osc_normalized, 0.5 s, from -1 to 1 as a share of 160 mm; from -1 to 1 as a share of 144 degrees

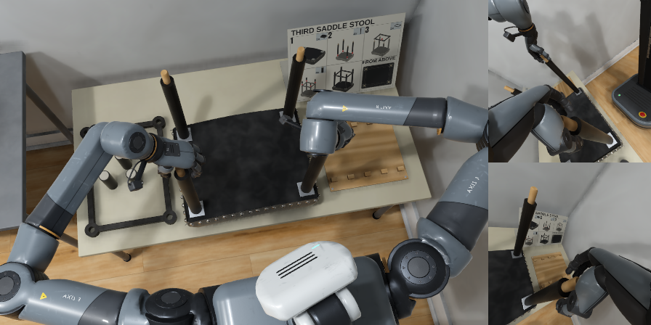R 443 -182 496, -7 7 -99, 56 -82 -10, 50, tips 17 14 124, 27 80 124, 6 80 124, -16 80 121. L 439 186 497, 0 10 -99, 0 99 10, 47, tips 17 -15 124, 26 -79 125, 6 -79 125, -15 -79 121. Base. Camera 55 98 1550, 34 -6 -94, -19 -98 0

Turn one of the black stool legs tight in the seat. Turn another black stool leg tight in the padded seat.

[-0.002, -0.001, -0.184, 0.000, 0.000, 0.000, 0.31, 0.001, 0.034, 0.000, -0.001, -0.038, 0.000, 0.000, -0.040, 0.000, 0.004, -0.046, 0.000, 0.000, 0.002, -0.200, 0.000, 0.000, 0.000, 0.36, 0.000, -0.032, 0.000, -0.004, 0.045, 0.000, 0.000, 0.038, 0.001, 0.007, 0.052, 0.000, 0.000, 0.000, 0.000]
